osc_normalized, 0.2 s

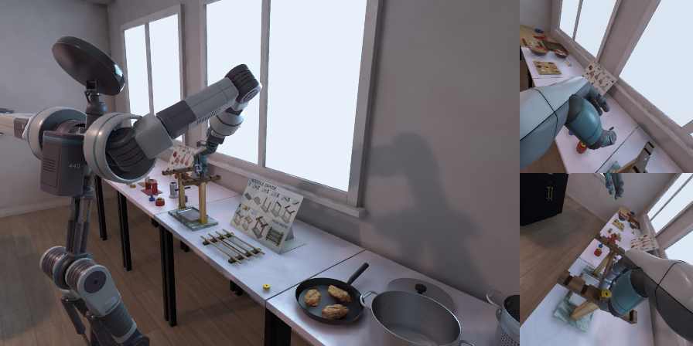R 628 8 1110, 1 0 -100, 33 95 0, 16, tips 21 37 153, 33 73 154, 8 74 154. L 616 430 1230, 58 -58 -58, -70 -71 0, 47, tips 21 -24 153, 30 -91 155, 6 -91 154. Base. Camera -675 -1155 1577, 83 50 -26, 53 -85 3

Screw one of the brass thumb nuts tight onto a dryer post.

[-0.003, 0.003, -0.001, 0.001, 0.001, 0.042, 0.97, -0.013, -0.076, 0.026, 0.012, 0.042, 0.015, 0.001, 0.035, 0.015, 0.000, 0.000, 0.000, 0.000, 0.000, 0.000, 0.22, 0.000, 0.000, 0.000, 0.000, 0.000, 0.000, 0.000, 0.000, 0.000, 0.000, 0.000, 0.000]
